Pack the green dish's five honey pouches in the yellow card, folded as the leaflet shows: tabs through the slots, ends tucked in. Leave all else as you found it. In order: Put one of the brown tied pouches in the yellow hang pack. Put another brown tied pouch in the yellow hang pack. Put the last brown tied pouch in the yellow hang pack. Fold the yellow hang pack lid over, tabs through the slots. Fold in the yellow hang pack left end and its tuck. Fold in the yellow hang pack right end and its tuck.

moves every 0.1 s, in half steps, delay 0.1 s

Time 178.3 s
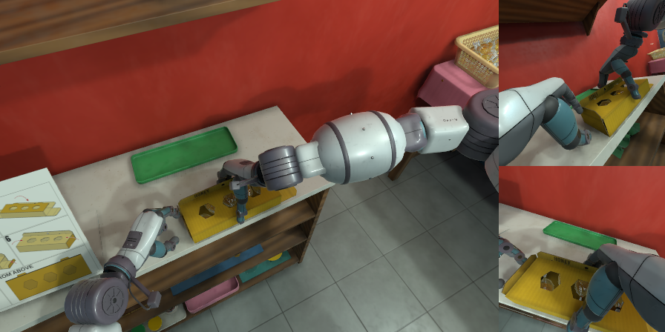C554 R484683355473594478459510591098t517487651i530604655m507607655e624617361 L450679331529583548499550414026t521474653i522409655m509446593e445685177

hold
hold
hold
hold
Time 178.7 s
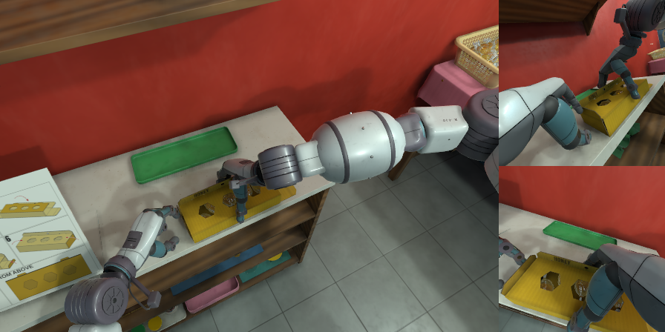C554 R484683355473594478459510591098t517487651i530603655m507606654e624617361 L450679331529583548499550414025t521474653i522410654m509446593e445685177

L503502502500498500500
L509502504
L511500508499502502500
L510496510500506500500
L508494509498512499500
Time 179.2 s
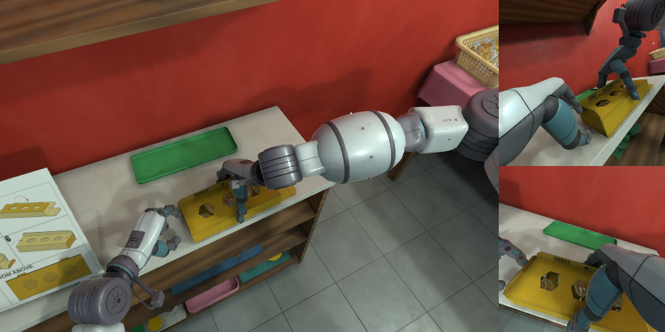C554 R484683355473594478459510591098t517487651i530603655m507606654e624617361 L451679332528583548499550413025t521474653i522411654m509446593e445685178

L505492506500516500500
L504492508500516500500
L502496507500514500500i499497501
L504500508500510500500i499496501
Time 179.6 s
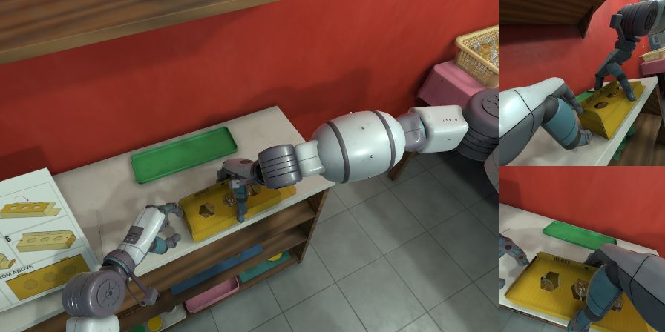C554 R484683355473594478459510591097t516487651i530603655m507606654e624617361 L451677333532583546492550414024t521474653i522412654m509446593e445685181

L507504508
L510508507i499495501
L510510507
L510512507i499494501
